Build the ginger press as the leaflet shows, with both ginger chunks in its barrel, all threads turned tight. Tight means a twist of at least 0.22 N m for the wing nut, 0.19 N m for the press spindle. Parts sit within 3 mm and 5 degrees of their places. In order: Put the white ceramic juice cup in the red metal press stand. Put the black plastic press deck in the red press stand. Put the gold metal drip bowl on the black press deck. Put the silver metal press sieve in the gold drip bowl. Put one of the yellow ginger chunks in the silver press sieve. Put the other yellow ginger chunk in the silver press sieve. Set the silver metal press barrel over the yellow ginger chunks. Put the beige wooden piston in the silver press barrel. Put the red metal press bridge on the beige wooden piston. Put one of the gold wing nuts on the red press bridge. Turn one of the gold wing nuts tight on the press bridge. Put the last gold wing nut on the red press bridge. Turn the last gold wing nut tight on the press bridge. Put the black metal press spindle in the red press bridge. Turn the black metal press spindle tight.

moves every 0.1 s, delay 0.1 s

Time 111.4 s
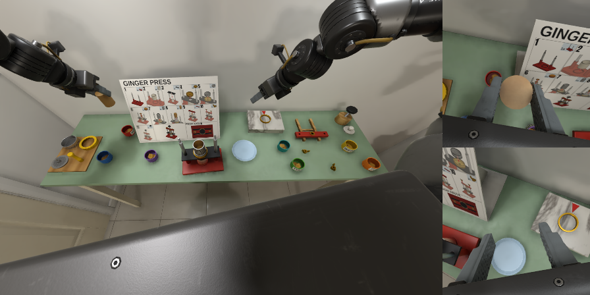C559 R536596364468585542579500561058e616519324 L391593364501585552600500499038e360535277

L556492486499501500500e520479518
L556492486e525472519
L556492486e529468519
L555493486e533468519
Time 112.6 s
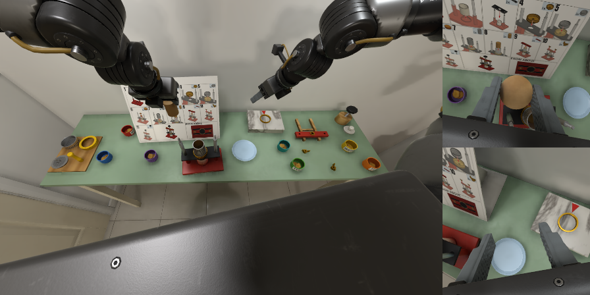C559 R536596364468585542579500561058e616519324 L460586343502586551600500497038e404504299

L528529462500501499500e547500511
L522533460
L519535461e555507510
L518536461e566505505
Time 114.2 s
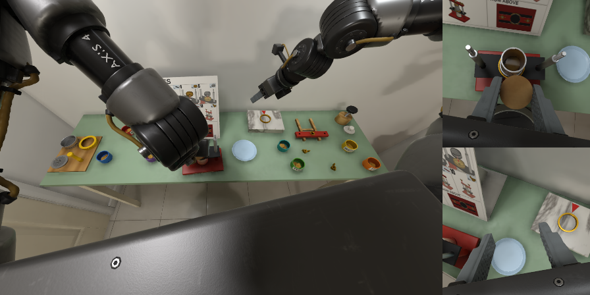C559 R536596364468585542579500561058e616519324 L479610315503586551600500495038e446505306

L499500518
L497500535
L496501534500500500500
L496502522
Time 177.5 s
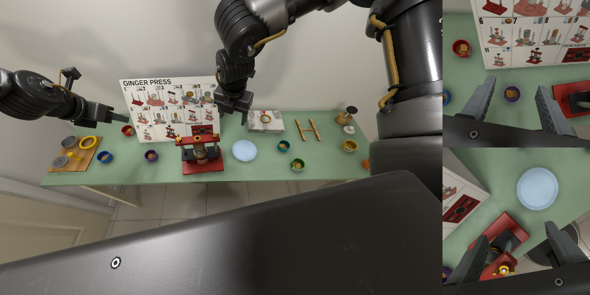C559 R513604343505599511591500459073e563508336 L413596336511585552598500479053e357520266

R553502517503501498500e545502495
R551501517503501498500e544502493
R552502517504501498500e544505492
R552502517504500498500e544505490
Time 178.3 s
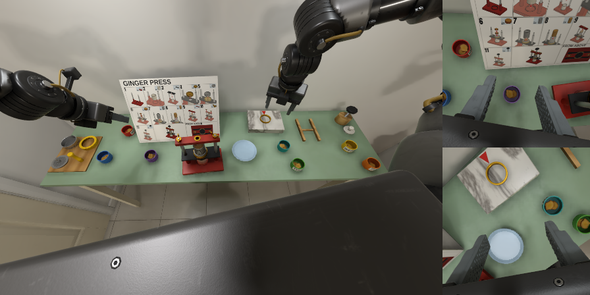C559 R559606358510597520590500457073e602512329 L413596336511585552598500479053e357520266

R552505517504501498500
R551506517504501498500
R551508517503501498500
R552509517503501498500
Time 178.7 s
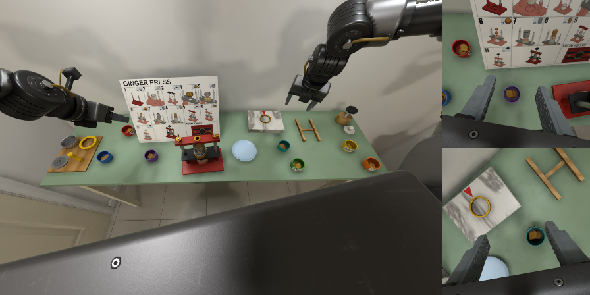C559 R581608365512596525590500456073e619518321 L413596336511585552598500479053e357520266

R551509516504501498500
R551509516504501498500
R551509517504501498500
R551510517504500498500e521523482
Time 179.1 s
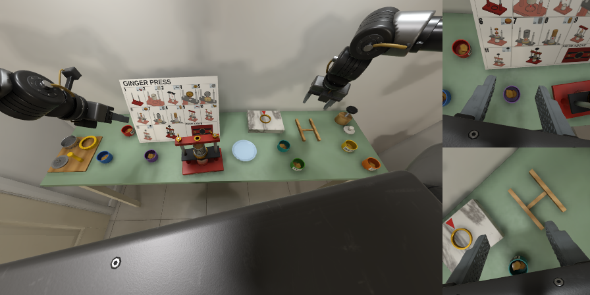C559 R603612373515594529589500455073e632527313 L413596336511585552598500479053e357520266

R551510517504500498500e519523483
R551509517504501498500e516523485
R551509517504501498500e512519488
R551510517504501498500e509518491
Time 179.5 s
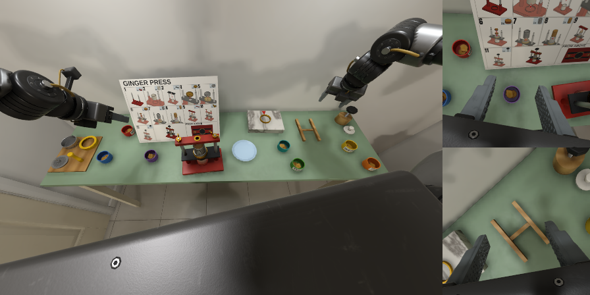C559 R625617380517592534589500455073e640536306 L413596336511585552598500479053e357520266

R550508518504501498500e506514494
R550509517504501498500
R550509518504501498500
R551509518504500498500
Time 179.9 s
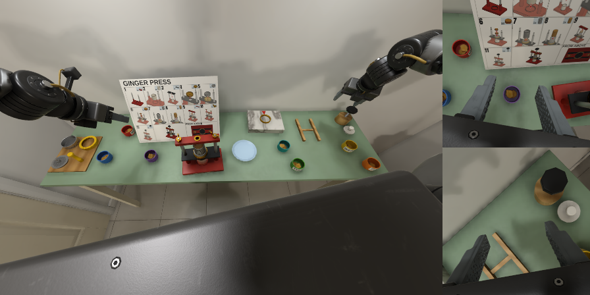C559 R648621387520590538588500453073e643542303 L413596336511585552598500479053e357520266

R550508518504500498500
R550509518504501498500
R546508518505501498500
R528504512
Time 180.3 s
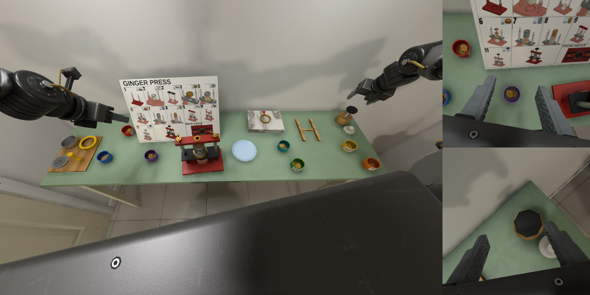C559 R672626395523588542588500452073e639547308 L413596336511585552598500479053e357520266

R509501505
R499499502
hold
hold
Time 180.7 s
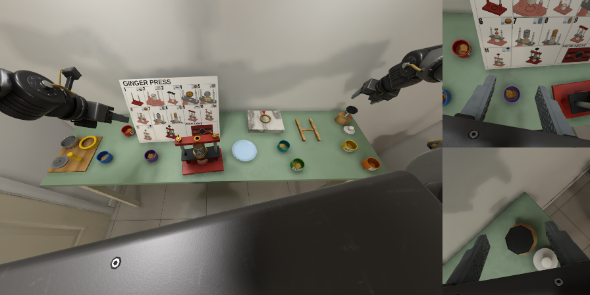C559 R675626396524587544588500452073e638548310 L413596336511585552598500479053e357520266

hold
hold
R499500501
R499500501
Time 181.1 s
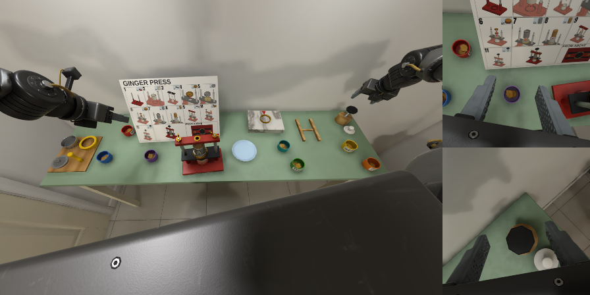C559 R675626396524587544588500452073e638548310 L413596336511585552598500479053e357520266

hold
hold
R498516499500496500500
R498532498500492500500
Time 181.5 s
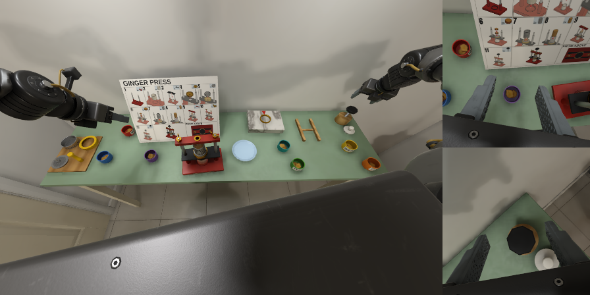C559 R674626397523587544588500453073e638548310 L413596336511585552598500479053e357520266

R499536498500494500500
R499530500500497500500
R500520500
R500510499
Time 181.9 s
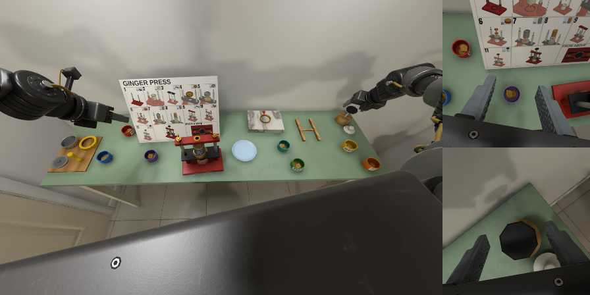C559 R673641396520587545592500460073e636555311 L413596336511585552598500479053e357520266

R499503499
hold
hold
hold
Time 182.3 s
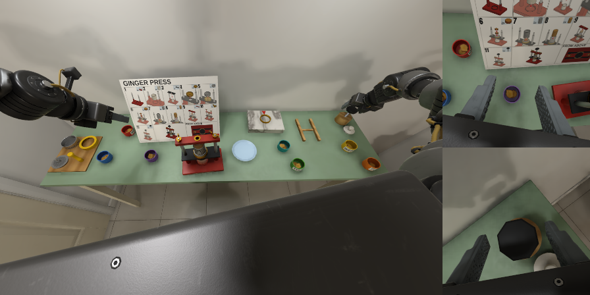C559 R674642396520587545592500460073e636557312 L413596336511585552598500479053e357520266

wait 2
R501499499
R501499499
R500499499
hold
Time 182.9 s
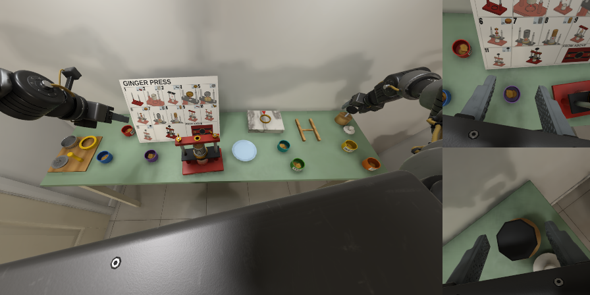C559 R674642396520587545592500460073e636557312 L413596336511585552598500479053e357520266

hold
R500500500500500500466
hold
hold
hold
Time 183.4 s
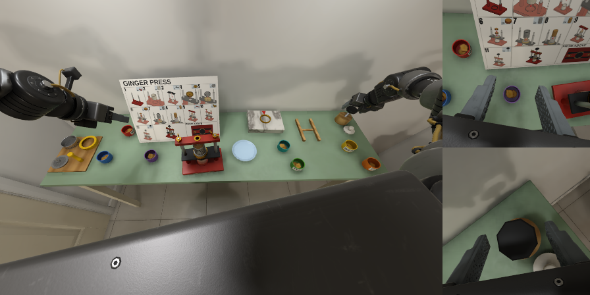C559 R674642396520587545592500460069e637557311 L413596336511585552598500479053e357520266

hold
hold
R500497500
R500484499
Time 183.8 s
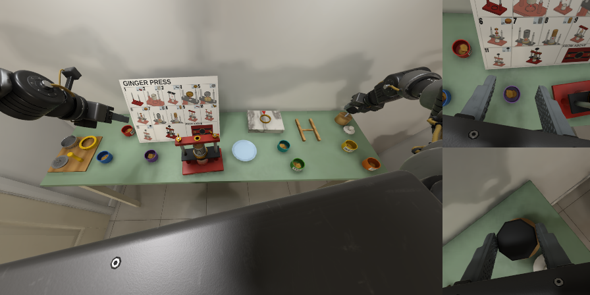C559 R674642396520587545592500460050e636557311 L413596336511585552598500479053e357520266

R500469499
R499461500
R497459501
R492456505500499500500
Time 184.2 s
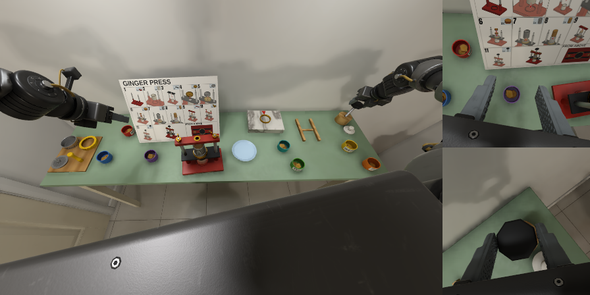C559 R674631396520587546592500460050e639551309 L413596336511585552598500479053e357520266

R486452509500498500500
R482450511500497500500
R480449511500497500500
R476449510500497500500
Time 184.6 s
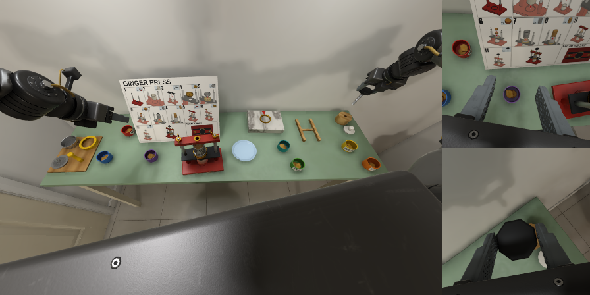C559 R669612399519587546593500462050e639542308 L413596336511585552598500479053e357520266

R473452507499496500500
R466457503499495500500
R461462498500494500500e500480493
R455469491500493500500
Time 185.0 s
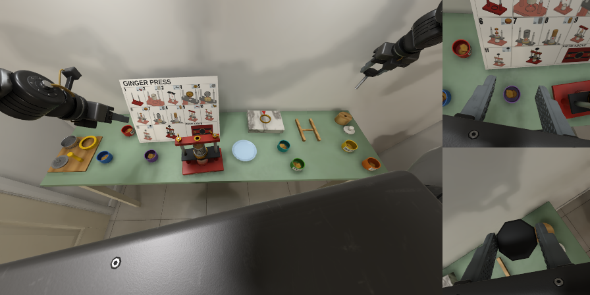C559 R657591401516587547595500468050e637533309 L413596336511585552598500479053e357520266

R451476486500492501500
R449484483500491501500
R449489481500491500500
R448491480499491500500
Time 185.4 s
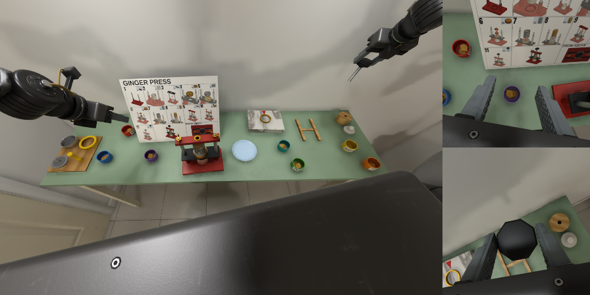C559 R637580396511586549598500479050e640528304 L413596336511585552598500479053e358520266

R448491480499491501500e501490494
R447491480499491501500e498486497
R447491479500492501500e495483499
R447491479500492501500e493482501
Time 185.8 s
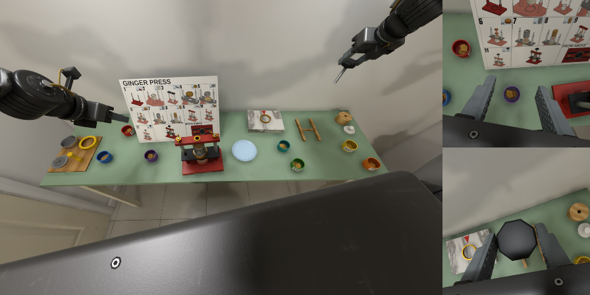C559 R613576386504587550600499493050e640524301 L413596336511585552598500479053e357520266

R447491479499491501500e491483504
R448491479499491500500e488480505
R447492479499491500500e485477506
R447491479499491501500e483477507
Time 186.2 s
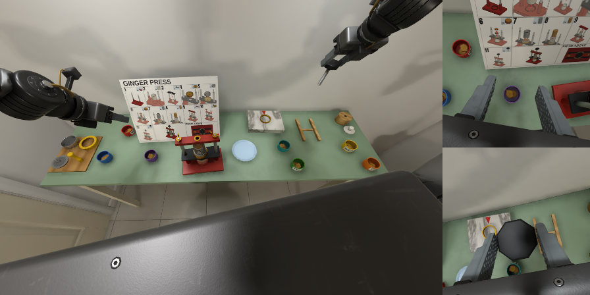C559 R594573379499587550600499504050e637517302 L413596336511585552598500479053e357520266

R447491479499491501500e482478509
R447491479500492501500
R447491479500492501500
R447491479499491500500
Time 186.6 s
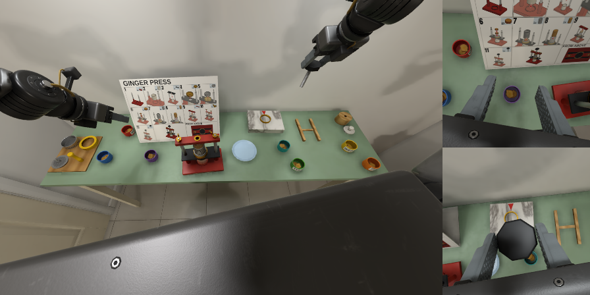C559 R572569370493586550599499516050e629508306 L413596336511585552598500479053e357520266

R448491479499491500500e470476511
R448492479499491501500e469476509
R447491478500491501500
R448491478500492500500
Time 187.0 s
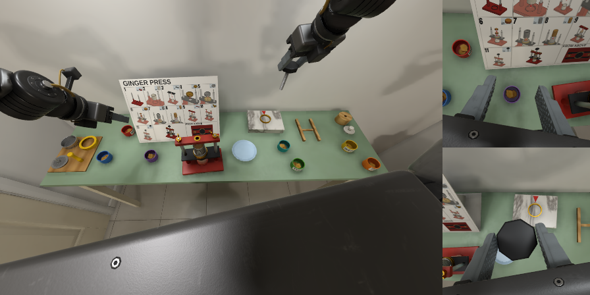C559 R549565361486587548596499528050e617498310 L413596336511585552598500479053e358520266

R448491479499492500500
R448491479499491500500e462480505
R449491479500491501500e462481503
R450494477500491501500e460484504
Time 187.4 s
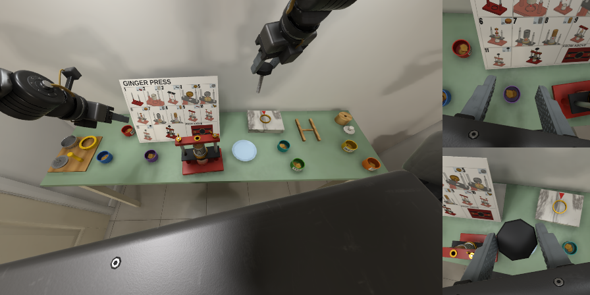C559 R527561352481587546592499540050e600489314 L413596336511585552598500479053e358520266

R450499475500491500500e459487505
R452508474500491500500e457492506
R457516473500493500500e457496508
R463526471500494501500e455499509
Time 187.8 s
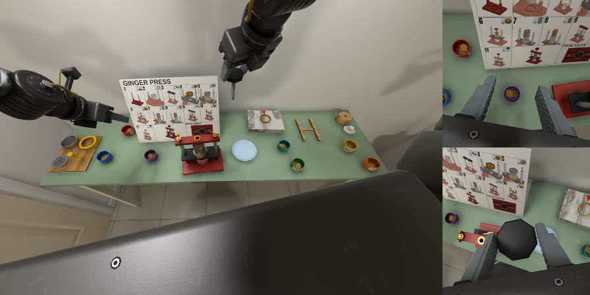C559 R506561341475587543586499551050e582483316 L413596336511585552598500479053e358520266

R469534471500495501500e454503509
R476539472499496500500
R480542472499497500500
R481543473500497500500
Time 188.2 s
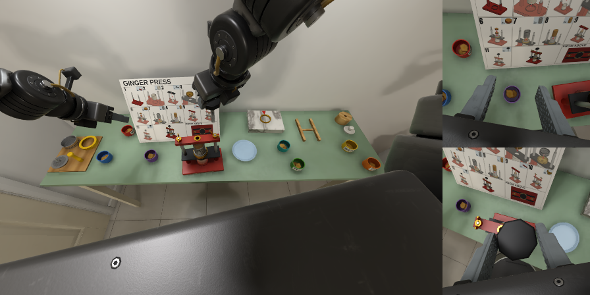C559 R492574329472587541582500557050e561484320 L413596336511585552598500479053e358520266

R483541475500497500500
R490525484
R497508494
hold
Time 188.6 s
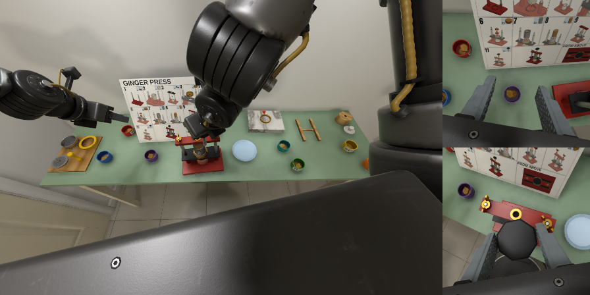C559 R486590319471587540580499560050e542491322 L413596336511585552598500479053e358520266

hold
hold
hold
R499500500
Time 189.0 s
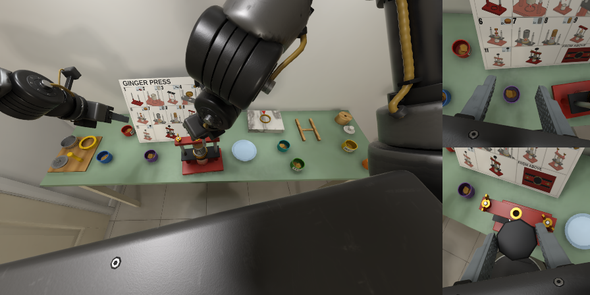C559 R485590319470587539580500560050e541491322 L413596336511585552598500479053e357520266

hold
hold
hold
R491500512
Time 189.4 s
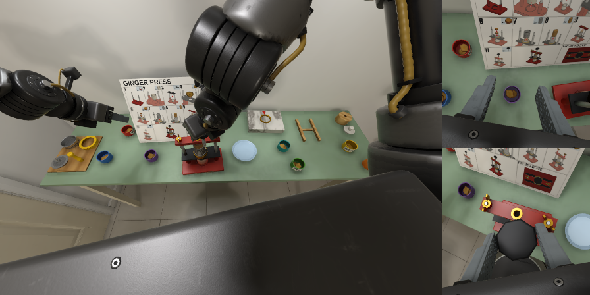C559 R485590319470587539580500560050e541491322 L413596336511585552598500479053e358520266

R482500524e504510509
R482500524
R487500517
R493502509
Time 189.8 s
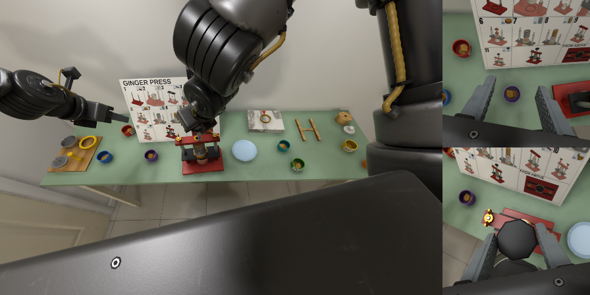C559 R480591326471587539580500560050e542494325 L413596336511585552598500479053e358520266

R497505504
R499508501
R499510501
R500509500
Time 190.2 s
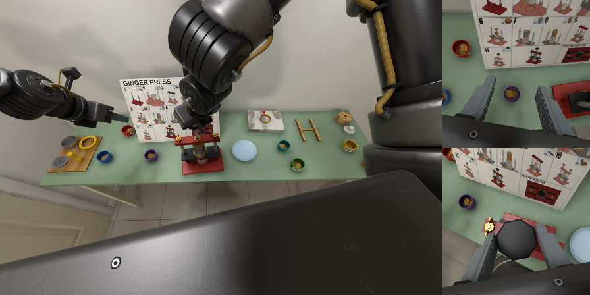C559 R478593329470587539580500560050e541497327 L413596336511585552598500479053e357520266

R500506500
R501503500
hold
hold
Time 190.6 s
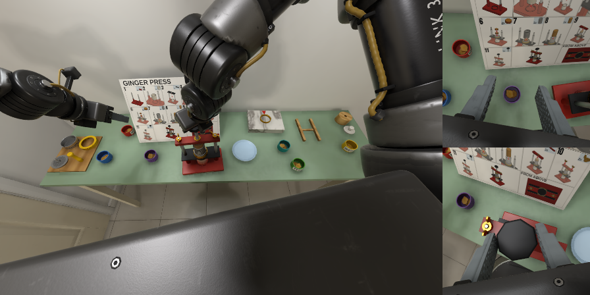C559 R478596329470587539580500560050e540499328 L413596336511585552598500479053e358520266

hold
R500500500501500500512
hold
hold
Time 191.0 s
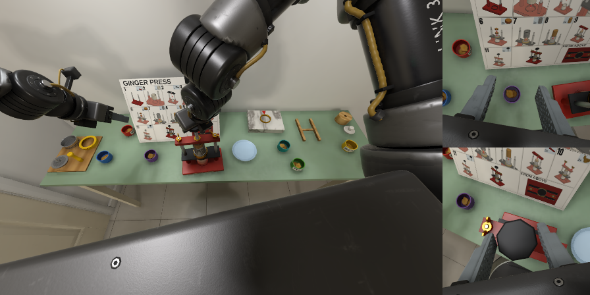C559 R478596329470587540580499560061e540499328 L413596336511585552598500479053e358520266

hold
R500500500499500500500
R501501500494500496500
R501502499489500492500
R501502499486500490500
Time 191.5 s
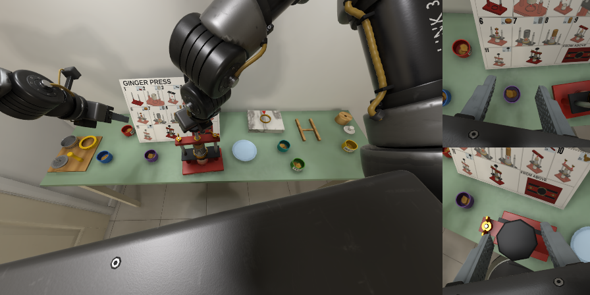C559 R478596329473589537580500560062e540500328 L413596336511585552598500479053e358520266

R501502499486500490500
R501502498486500490500
R501502498486500489500
R501501498486500489500e489503499
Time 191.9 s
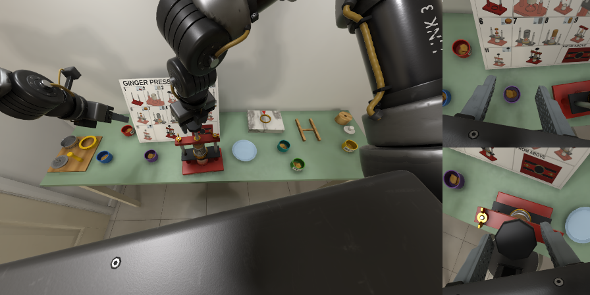C559 R478597329487598518580500560062e541502330 L413596336511585552598500479053e358520266

R501500498487500491500
R501500499492500494500
hold
hold
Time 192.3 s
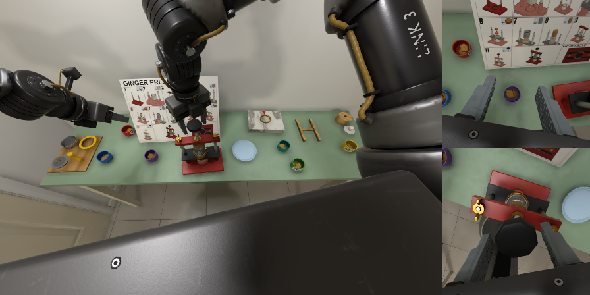C559 R478597328500600500580500561062e537504329 L413596336511585552598500479053e358520266

R501500499500500500484
hold
R500500500
hold
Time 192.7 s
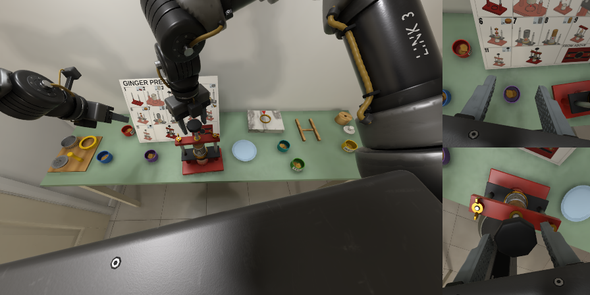C559 R479597328500600500580500561061e536504329 L413596336511585552598500479053e357520266

hold
hold
hold
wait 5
R501500501500522500500
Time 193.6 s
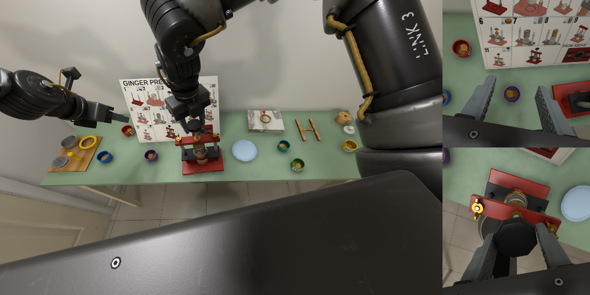C559 R479597328500600500580500561051e536504330 L413596336511585552598500479053e358520266

R501500501500544500500
R501500501500552500500e503508505
R501500501500553500500
R501500501500553500500
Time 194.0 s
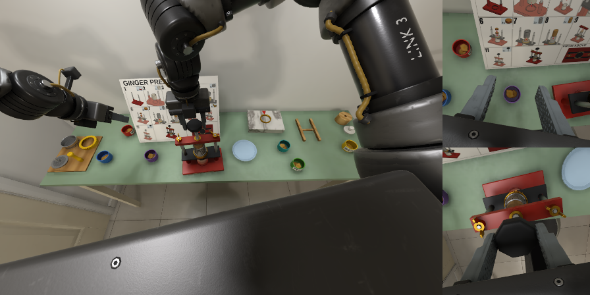C559 R479597328500600500600500504051e537506331 L413596336511585552598500479053e358520266

R501500501500553500500
R501500501500553500500e500498499
R501500501500552500500
R501500501501552500500e500501501
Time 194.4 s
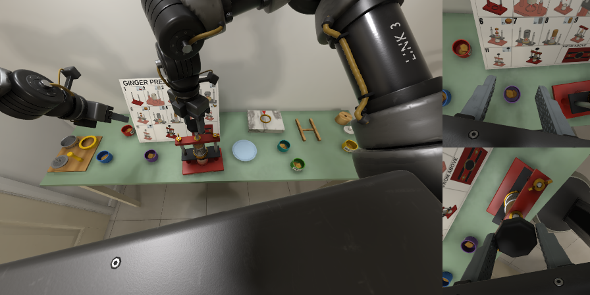C559 R479597328500600499573500432051e538509333 L413596336511585552598500479053e358520266

R501500501501553500500e499496498
R501500501500553500500
R501500501500549500510e500502501
R501499501500531500509
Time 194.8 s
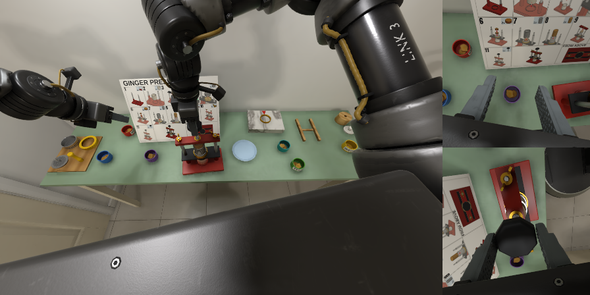C559 R479598328499600500504500400051e538509333 L413596336511585552598500479053e358520266

hold
hold
R500500499500496500500
R500500499500478500500
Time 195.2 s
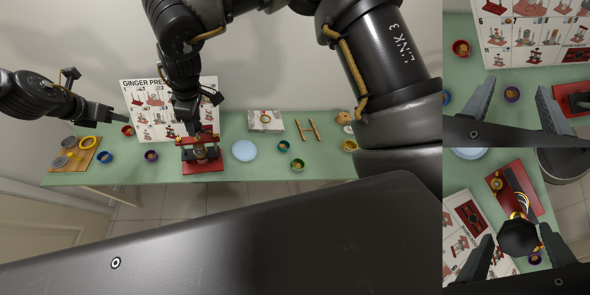C559 R479598328499600500486500401060e538509333 L413596336511585552598500479053e357520266

R500500499500458500500
R500500500501449500500
R500500500501447500500e497489493
R500500500500447500500
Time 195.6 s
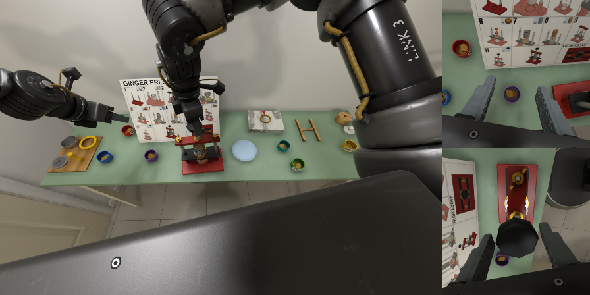C559 R479598328499600500554501416060e537506331 L413596336511585552598500479053e357520266

R501500499500447500500
R501500500500447500500
R500499500500447500500e497489492
R500500500500447500500
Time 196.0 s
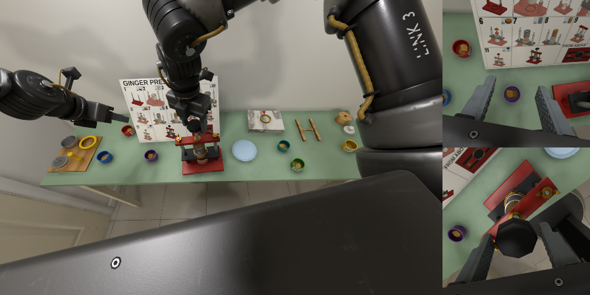C559 R479598328500600500595500469060e537504330 L413596336511585552598500479053e358520266

R500499500500447500500
R500500499500447500500
R500500500500447500500e497489492
R501500500500447500500
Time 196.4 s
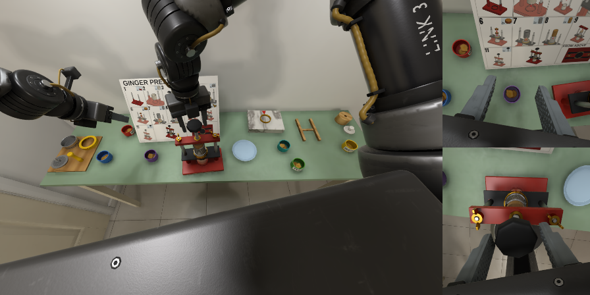C559 R479597328500600500588500547060e535500327 L413596336511585552598500479053e358520266

R501499500500447501500
R500500500500447501500e497490491
R500500500500448500500
R500500500500448500500
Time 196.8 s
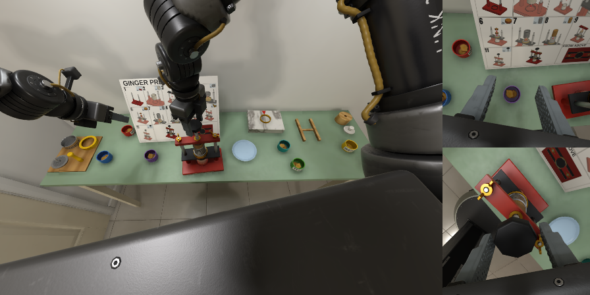C559 R479598328500600500529500596060e534495323 L413596336511585552598500479053e357520266

R500499500500447500500
R500499500500447500500
R500500500500447500500e494491490
R501500500500447500500e497495494
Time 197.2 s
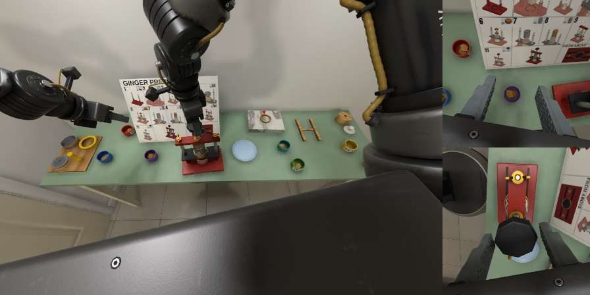C559 R479597328500600500453500588060e532492319 L413596336511585552598500479053e358520266

R501500499500447500500
R500500500500447500500e500499499
R500500500500450500500e502502503
R500500500499468500500
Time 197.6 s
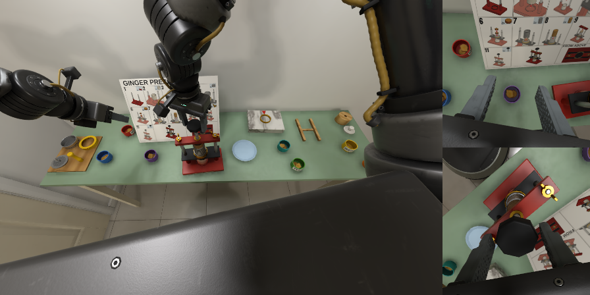C559 R479597328500600500404500529060e531490317 L413596336511585552598500479053e358520266

hold
hold
R500500499500500500487
hold
